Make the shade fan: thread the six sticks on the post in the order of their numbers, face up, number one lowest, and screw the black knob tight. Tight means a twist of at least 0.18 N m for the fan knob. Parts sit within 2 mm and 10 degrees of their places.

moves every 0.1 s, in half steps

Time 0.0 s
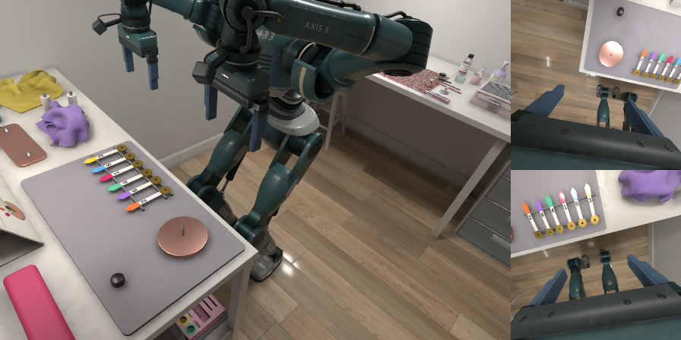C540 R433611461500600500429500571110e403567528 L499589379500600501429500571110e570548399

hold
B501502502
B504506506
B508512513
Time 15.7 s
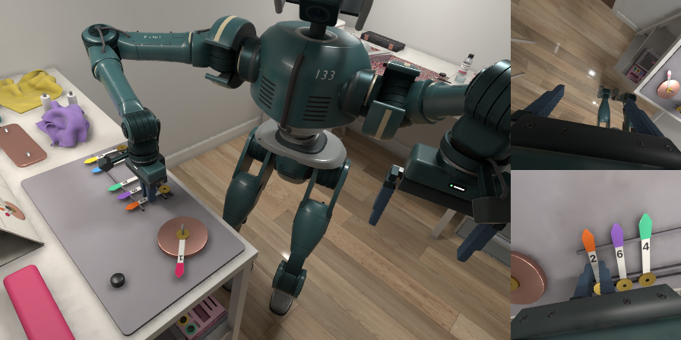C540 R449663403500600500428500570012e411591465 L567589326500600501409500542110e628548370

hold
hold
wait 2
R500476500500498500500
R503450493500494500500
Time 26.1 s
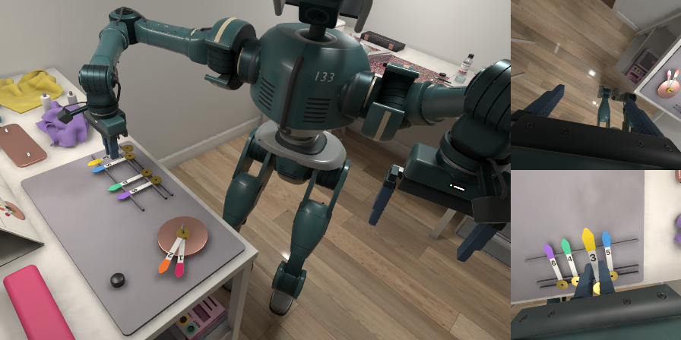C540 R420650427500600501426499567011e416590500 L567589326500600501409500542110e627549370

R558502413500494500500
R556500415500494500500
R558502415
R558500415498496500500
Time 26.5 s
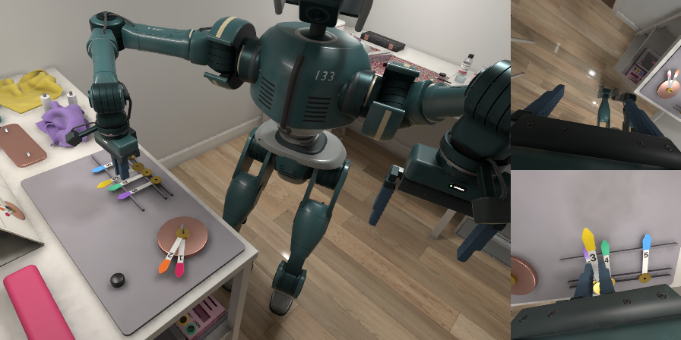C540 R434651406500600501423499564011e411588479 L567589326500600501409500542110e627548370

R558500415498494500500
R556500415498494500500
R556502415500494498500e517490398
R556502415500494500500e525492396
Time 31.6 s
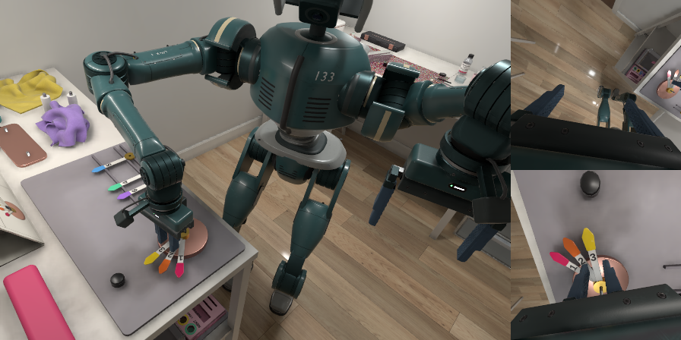C540 R469659366500600500418500557025e427591426 L567589326500600501409500542110e627548370

R497462505
R482452525500502500500e480468528
R468458548500504500500
R453478569500508500500
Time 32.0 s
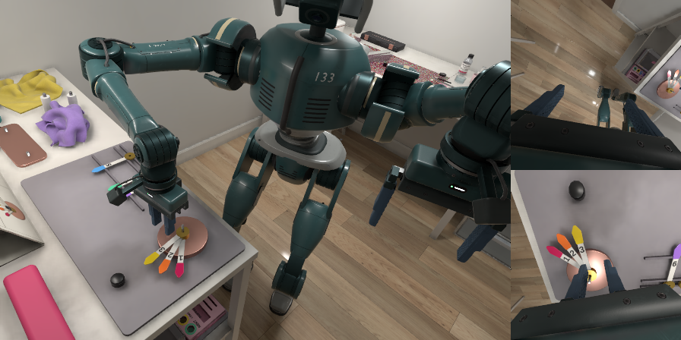C540 R464650372500600500419500558030e423586431 L567589326500600501409500542110e627549370

R445500582500510500500
R440512589500510500500
R438518590500510500500
R440520589502510500500
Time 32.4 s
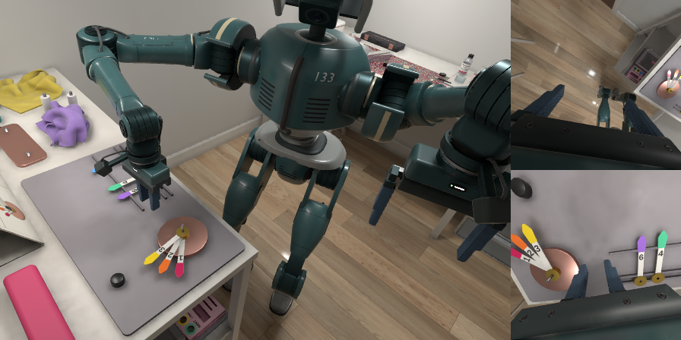C540 R452653391500600499423500564030e414587451 L567589326500600501409500542110e627549370

R440520589502510500500
R440518589502510500500
R442516587500510500500e495502611
R448512576500506500500
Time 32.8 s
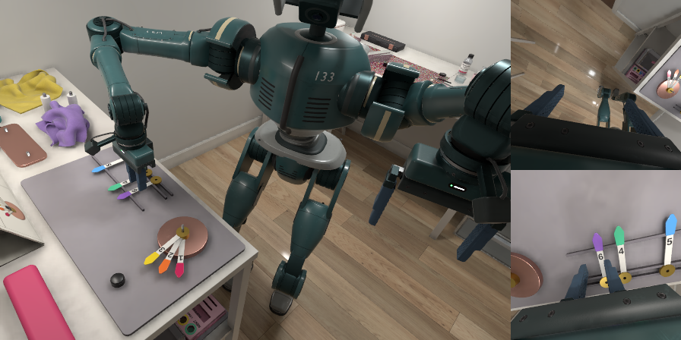C540 R440656409500600499428501569030e411589474 L567589326500600501409500542110e627548370

R456506564
R468504548
R479502530
R489500516
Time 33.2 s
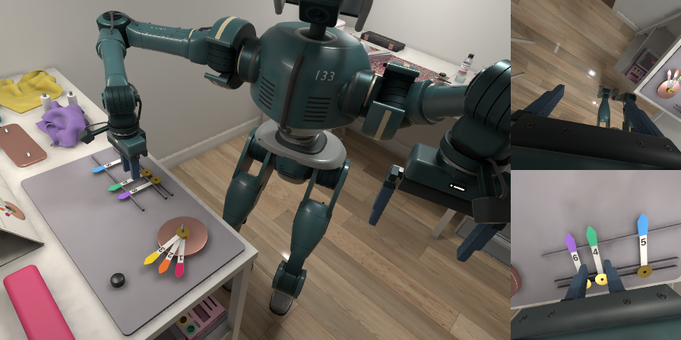C540 R435657418500600500428500569030e412590488 L567589326500600501409500542110e627548370

R495500507
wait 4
R502500500
hold
hold
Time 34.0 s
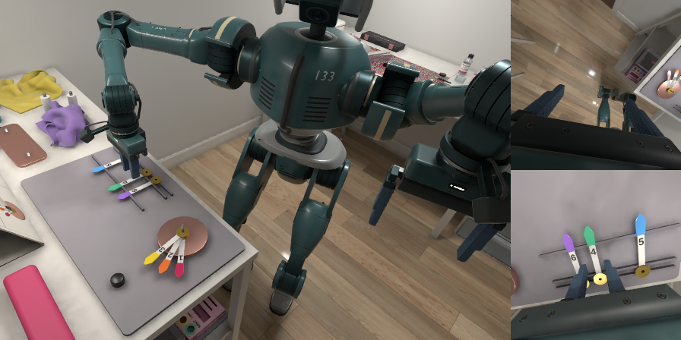C540 R434657419500600500428500570030e412590489 L567589326500600501409500542110e627548370

hold
R500514498
R497528496
R497534496
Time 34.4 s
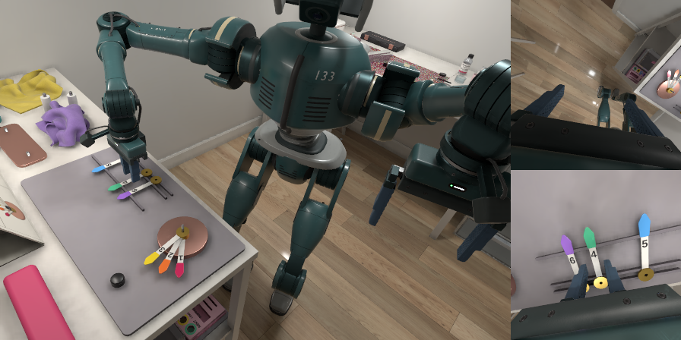C540 R434661418500600500428500569030e412590488 L567589326500600501409500542110e627548370

R500526498
R500514500
hold
hold
R500500500500502500470
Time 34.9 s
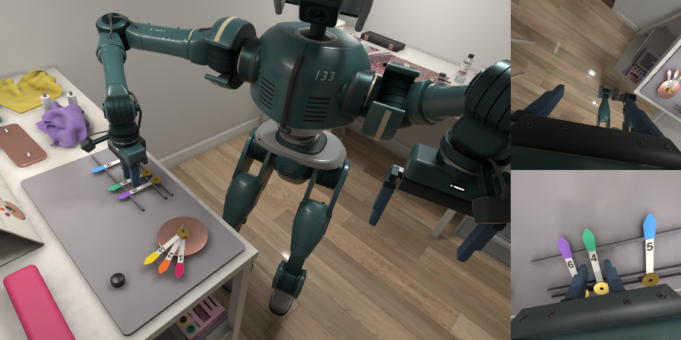C540 R434663418500600500428500570030e412591487 L567589326500600501409500542110e627548370

hold
hold
hold
hold
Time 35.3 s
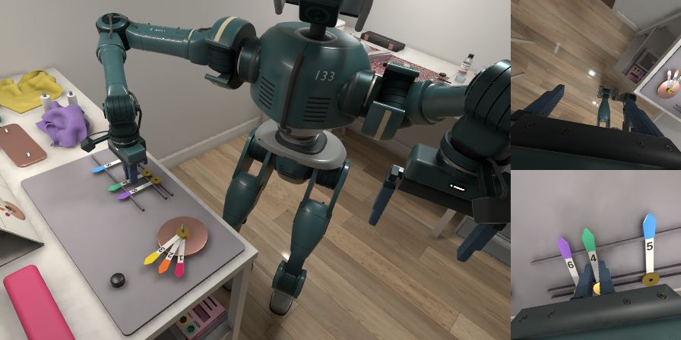C540 R434663418500600500429500570011e412591487 L567589326500600501409500542110e627548370

hold
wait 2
R500476500
R503452495
R512436476500504500500
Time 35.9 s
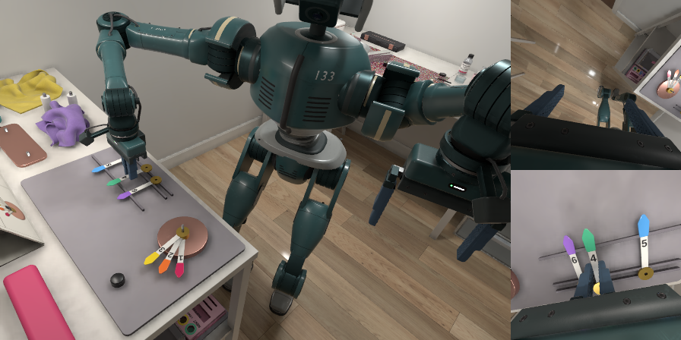C540 R434657417500600500429500570011e412590488 L567589326500600501409500542110e627548370

R524440451502508500500
R538462426502508500500
R546486411500508500500e497484391
R549500406500510500500
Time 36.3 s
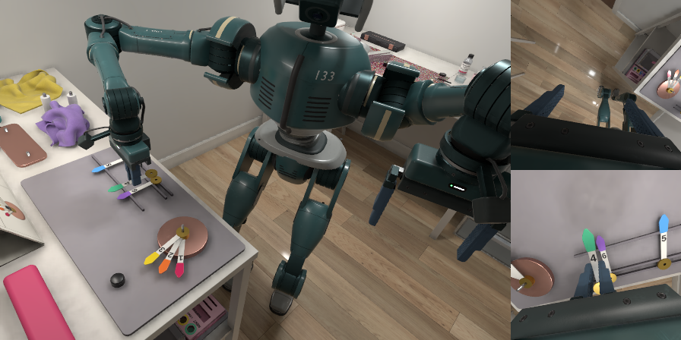C540 R442650402500600501433500575011e411587471 L567589326500600501409500542110e627548370

R549502404498510500500
R550502404498510500500
R550502404498508500500
R549502408500508500500
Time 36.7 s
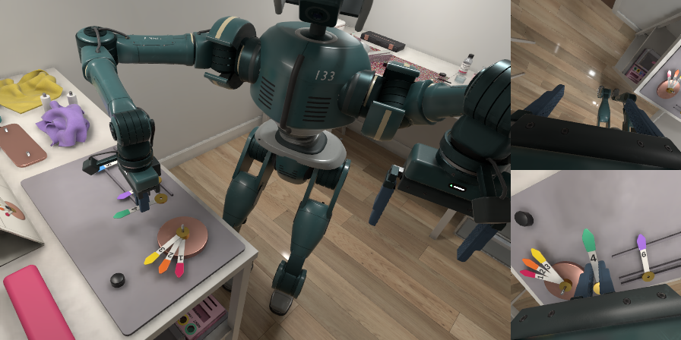C540 R452651382500600501439499579011e415587448 L567589326500600501409500542110e627548370

R546502413500508500500
R535500431498506500500
R524500451
R512500476
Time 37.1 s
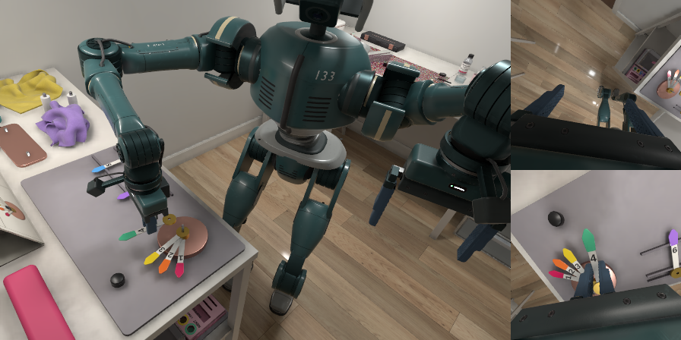C540 R459651368499600500442499581011e422587433 L567589326500600501409500542110e627548370

hold
hold
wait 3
R498500500
hold
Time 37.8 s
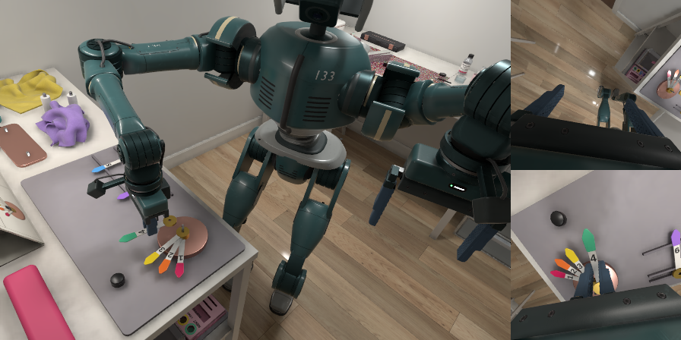C540 R459651368499600500441500581011e422587432 L567589326500600501409500542110e627548370

R498500500
hold
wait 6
R520500501e507490491
R538502499e511492484
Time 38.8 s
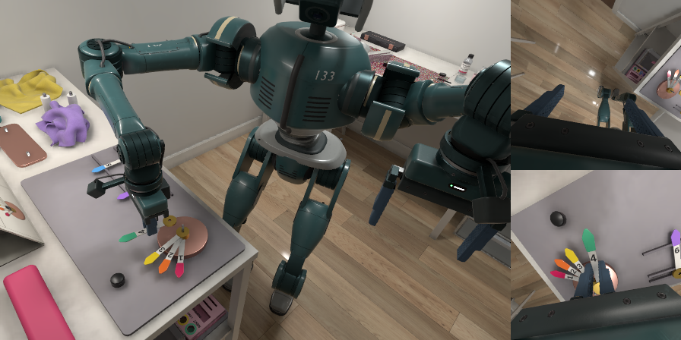C540 R459651368499600500442500581011e423587432 L567589326500600501409500542110e627548370

R538504499
R527506502
R512504500
R504506499
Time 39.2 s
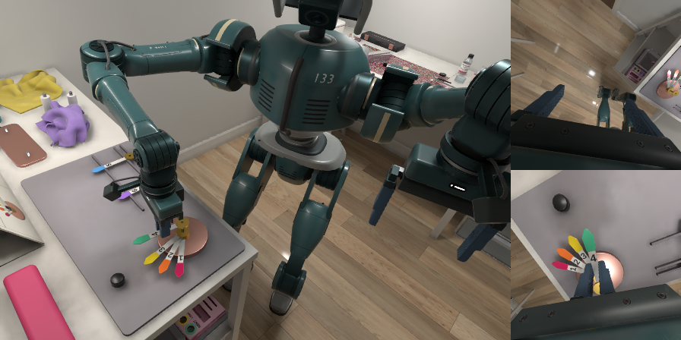C540 R466652368499600500441500581011e425587429 L567589326500600501409500542110e627549370

R500508500
R500512500
R500518500
R500522500
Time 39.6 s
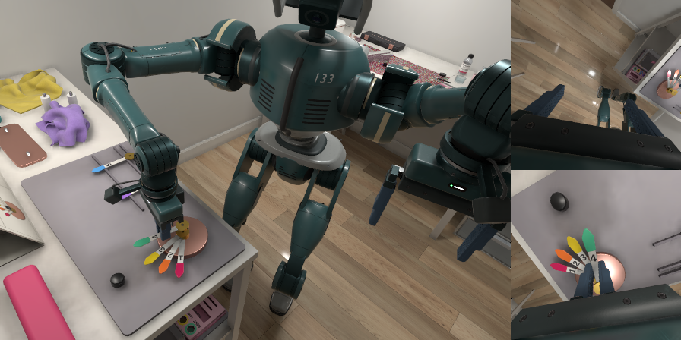C540 R466655368499600500441500581011e425588429 L567589326500600501409500542110e627549370

R500524500
R500520500
R500512500
hold
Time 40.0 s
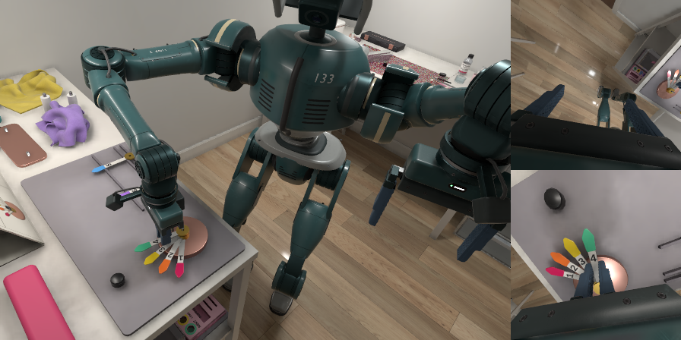C540 R466659368499600500441500581011e425590429 L567589326500600501409500542110e627549370

hold
R500500500500500500510
R500500500500500500509
hold
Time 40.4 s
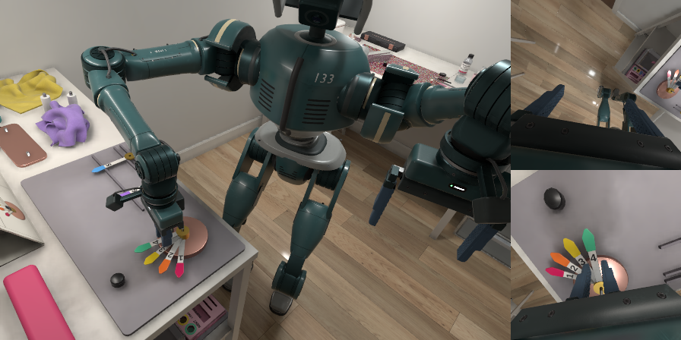C540 R466659368499600500441500581020e425590429 L567589326500600501409500542110e627549370

hold
R500496500500500500510
R500480500
R497464505
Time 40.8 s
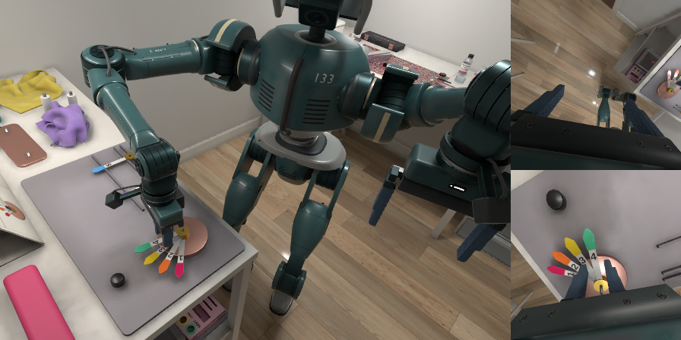C540 R466656368499600500441500581030e425589429 L567589326500600501409500542110e627549370

R482458523
R465464545500498500500
R450480565500496500500
R442496577502494500500
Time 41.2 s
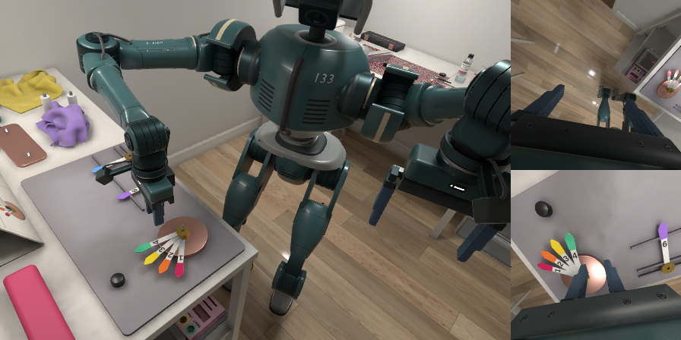C540 R458650378499600500440500580030e419586438 L567589326500600501409500542110e627549370

R439508582502492500500
R439512583500492500500
R439514583500492500500
R439512582502492500500
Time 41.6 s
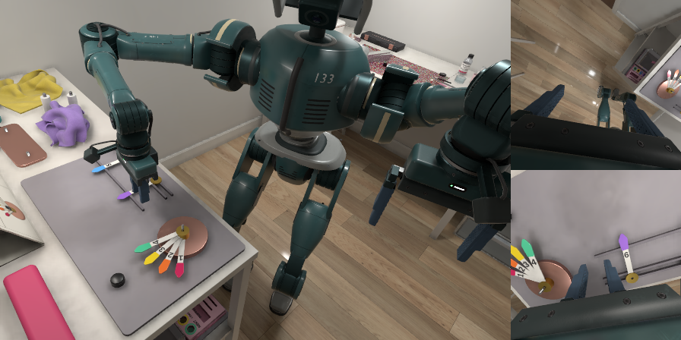C540 R446652396500600500435500576030e412588459 L567589326500600501409500542110e627549370

R439512582502492500500
R439512582500492500500
R439512582500492500500
R439512582500492500500
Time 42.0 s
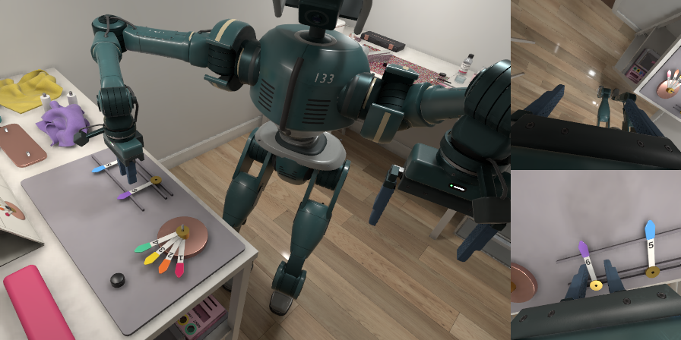C540 R435654411500600500431500573030e411590481 L567589326500600501409500542110e627549370

R439512580500494502500
R440510577500494502500
R447508570
R455504558
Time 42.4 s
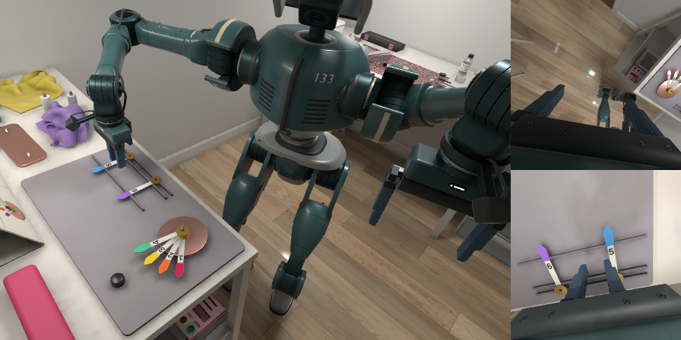C540 R423656427500600499428500570030e416591501 L567589326500600501409500542110e627549370

R469502542502500500500
R480500526
R490500514
R495500507
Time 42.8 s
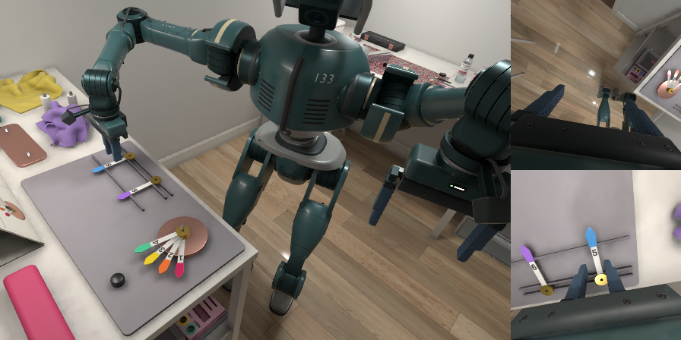C540 R418657434500600500428500570030e419592508 L567589326500600501409500542110e627549370

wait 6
R502500500
hold
hold
hold
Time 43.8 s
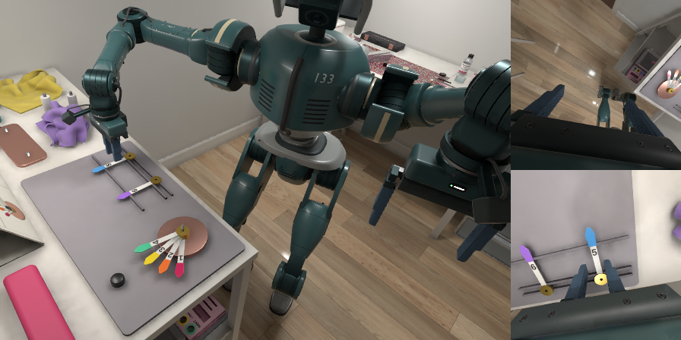C540 R418657434500600500428500570030e419592508 L567589326500600501409500542110e627549370

R500516500
R498530500
R498534500
R500526500
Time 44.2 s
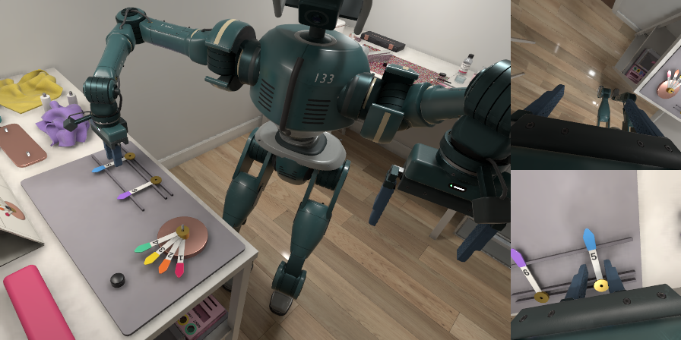C540 R418661434500600501428500570030e418592507 L567589326500600501409500542110e627549370

R500514500
hold
R500500500
R500500500498500500470
hold
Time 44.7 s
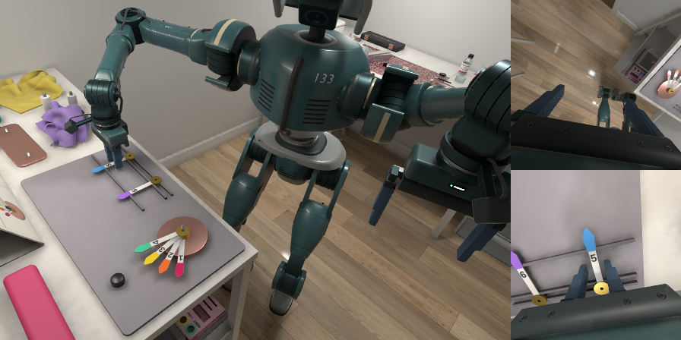C540 R418663434500600500428500570029e418592507 L567589326500600501409500542110e627549370

R500500500500500500500
hold
hold
hold
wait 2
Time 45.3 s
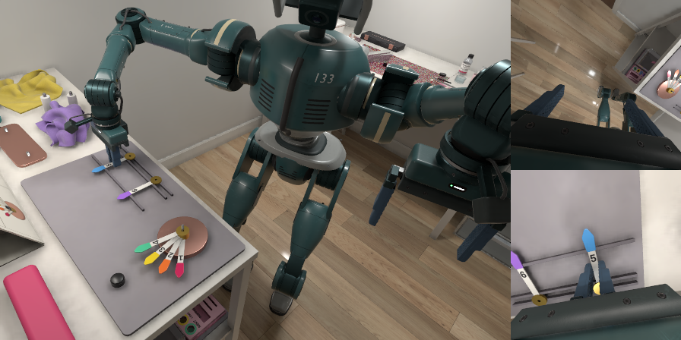C540 R418663434500600500428500570011e418592507 L567589326500600501409500542110e627549370

R500478500
R504456497
R513438483500508500500
R526438463502514500500
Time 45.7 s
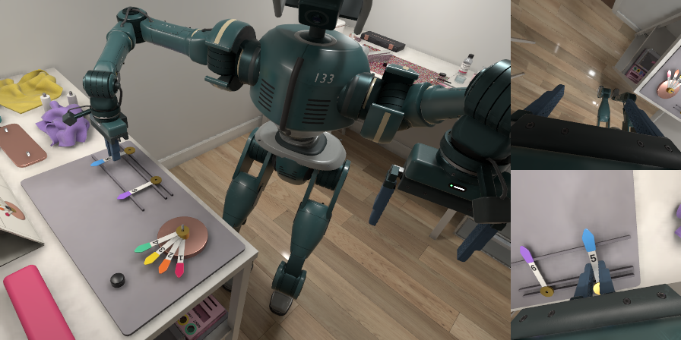C540 R418657434500600500429500570011e418591507 L567589326500600501409500542110e627549370

R540458440502518500500
R550484424500520500500
R557498417500522500500e473488403 Le500500500
R557502417500522498500e479482400
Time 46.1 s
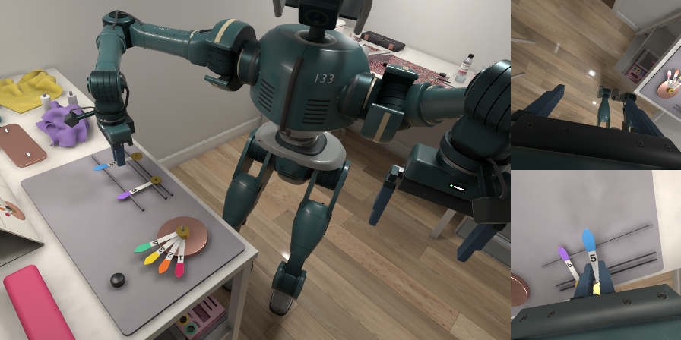C540 R429650418500600501441499580011e413590491 L567589326500600501409500542110e627549370

R556500415500522500500
R557502417500522500500
R557502417498522500500
R557502417498522498500
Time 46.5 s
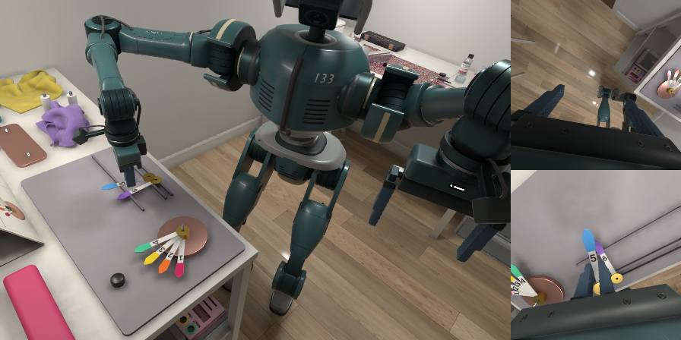C540 R440651401499600501454499589011e411588468 L567589326500600501409500542110e627549370

R559500417500520498500
R557500417500520500500
R553500420498520500500
R550500426498518500500e530494418
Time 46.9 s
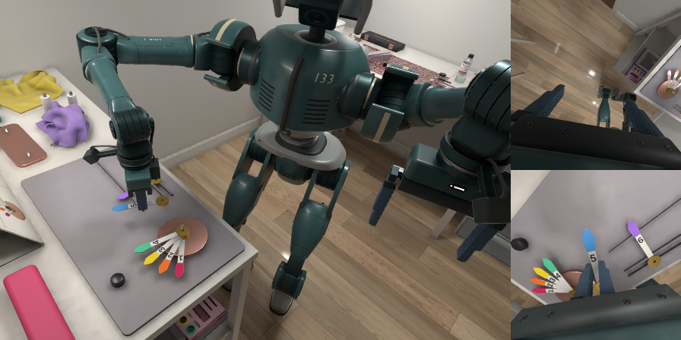C540 R450651385500600501466499594011e415587447 L567589326500600501409500542110e627549370

R541500442e526492439
R527500459500504500500
R513500480
hold
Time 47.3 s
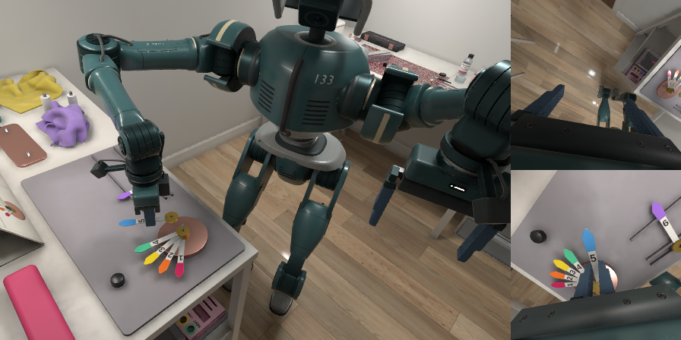C540 R458651374500600501473499596011e420586437 L567589326500600501409500542110e627549370

R500500500
hold
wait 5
R519502493e508492486 Le504490497
R536504488
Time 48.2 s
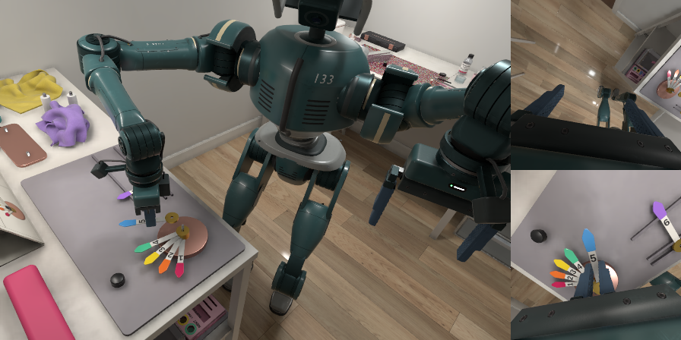C540 R459651374500600500473500596011e420586436 L567589326500600501409500542110e627549370

R536504488
R521508492
R510506496
R504506499
